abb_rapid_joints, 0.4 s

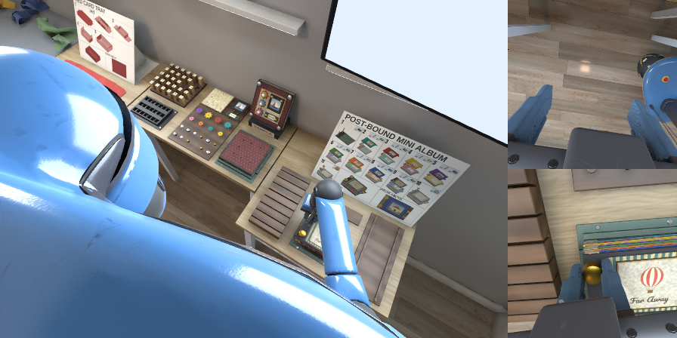R joints -33 8 81 0 -89 26, 423 5 76, 0 0 -100, 12 -99 0, 24. L joints 70 27 76 0 -103 -70, 258 698 200, 0 0 -100, 0 -100 0, 94. Torso joints 831. Base. Camera 85 35 938, 40 25 -88, 54 -84 0
T_ROB_R: MoveAbsJ [-32.6,8.5,80.6,0.2,-89.1,25.9], vmax, fine, tool0;
T_ROB_R: g_MoveTo 23.8;
T_ROB_L: MoveAbsJ [69.8,26.8,76.3,0.0,-103.1,-69.8], vmax, fine, tool0;
T_ROB_L: g_MoveTo 94.0;
Set_torso [830.9];
Set_base [0.0,0.0,0.0];

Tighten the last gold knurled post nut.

T_ROB_R: MoveAbsJ [-32.6,8.6,80.4,0.3,-89.3,74.8], vmax, fine, tool0;
T_ROB_R: g_MoveTo 0.0;
Set_base [0.1,0.0,0.0];
